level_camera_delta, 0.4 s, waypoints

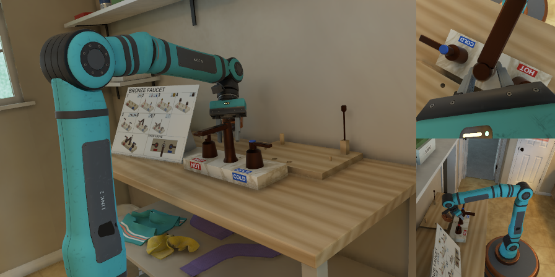R 33 269 1092, -10 87 -49, -98 0 21, 44. Base. Camera 382, -3 23 97, 99 11 0

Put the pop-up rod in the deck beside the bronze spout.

R501491506500500500500 B500500500
